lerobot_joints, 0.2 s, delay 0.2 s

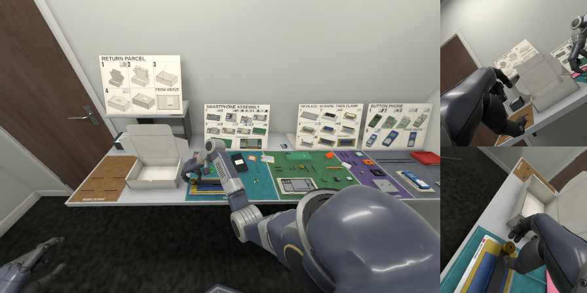R joints 6 36 1 72 32 -90 -59, 567 -152 64, 0 0 -100, 53 85 0, 34, tips 15 22 124, 24 72 125, 7 71 125, -10 40 66, -22 39 60. L joints 23 4 32 100 91 -92 -77, 430 280 173, 64 -51 -57, -45 35 -82, 42, tips 15 -8 118, 15 -86 119, 7 -44 74, -10 -40 66, -21 -39 60. Torso joints 645. Base. Head -30 40. Camera 107 -42 663, 66 -38 -65, -50 -87 0
{"right_j1.pos": 5.6, "right_j2.pos": 36.0, "right_j3.pos": 0.8, "right_j4.pos": 72.3, "right_j5.pos": 32.4, "right_j6.pos": -90.0, "right_j7.pos": -59.0, "right_grip.pos": 35, "right_thumb_x.pos": 14.7, "right_thumb_y.pos": 22.4, "right_thumb_z.pos": 124.4, "right_index_x.pos": 23.6, "right_index_y.pos": 71.6, "right_index_z.pos": 125.3, "right_middle_x.pos": 6.7, "right_middle_y.pos": 71.2, "right_middle_z.pos": 125.2, "right_ring_x.pos": -9.9, "right_ring_y.pos": 40.2, "right_ring_z.pos": 66.1, "right_little_x.pos": -21.5, "right_little_y.pos": 39.2, "right_little_z.pos": 59.8, "left_j1.pos": 22.5, "left_j2.pos": 3.7, "left_j3.pos": 31.5, "left_j4.pos": 100.0, "left_j5.pos": 90.6, "left_j6.pos": -91.9, "left_j7.pos": -76.8, "left_grip.pos": 44, "left_thumb_x.pos": 15.3, "left_thumb_y.pos": -7.6, "left_thumb_z.pos": 117.9, "left_index_x.pos": 14.8, "left_index_y.pos": -86.0, "left_index_z.pos": 118.8, "left_middle_x.pos": 6.6, "left_middle_y.pos": -43.6, "left_middle_z.pos": 73.9, "left_ring_x.pos": -10.0, "left_ring_y.pos": -40.3, "left_ring_z.pos": 66.0, "left_little_x.pos": -21.4, "left_little_y.pos": -38.9, "left_little_z.pos": 59.7, "t1.pos": 644.6, "forward.pos": 0.0, "left.pos": 0.0, "turn_left.pos": 0.0, "pan.pos": -30.0, "tilt.pos": 40.1}

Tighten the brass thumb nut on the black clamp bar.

{"right_j1.pos": 7.4, "right_j2.pos": 41.1, "right_j3.pos": -0.9, "right_j4.pos": 63.7, "right_j5.pos": 37.0, "right_j6.pos": -95.0, "right_j7.pos": -72.3, "right_grip.pos": 36, "right_thumb_x.pos": 14.8, "right_thumb_y.pos": 22.3, "right_thumb_z.pos": 124.4, "right_index_x.pos": 23.7, "right_index_y.pos": 71.5, "right_index_z.pos": 124.9, "right_middle_x.pos": 6.7, "right_middle_y.pos": 71.1, "right_middle_z.pos": 125.2, "right_ring_x.pos": -9.8, "right_ring_y.pos": 40.4, "right_ring_z.pos": 65.6, "right_little_x.pos": -20.9, "right_little_y.pos": 39.3, "right_little_z.pos": 59.6, "left_j1.pos": 22.5, "left_j2.pos": 3.7, "left_j3.pos": 31.5, "left_j4.pos": 100.0, "left_j5.pos": 90.6, "left_j6.pos": -91.9, "left_j7.pos": -76.8, "left_grip.pos": 44, "left_thumb_x.pos": 15.2, "left_thumb_y.pos": -7.6, "left_thumb_z.pos": 117.9, "left_index_x.pos": 14.8, "left_index_y.pos": -86.2, "left_index_z.pos": 118.8, "left_middle_x.pos": 6.6, "left_middle_y.pos": -43.2, "left_middle_z.pos": 73.5, "left_ring_x.pos": -10.0, "left_ring_y.pos": -40.4, "left_ring_z.pos": 66.0, "left_little_x.pos": -21.2, "left_little_y.pos": -39.4, "left_little_z.pos": 59.3, "t1.pos": 644.6, "forward.pos": 0.0, "left.pos": -0.2, "turn_left.pos": 0.0, "pan.pos": -29.9, "tilt.pos": 40.1}
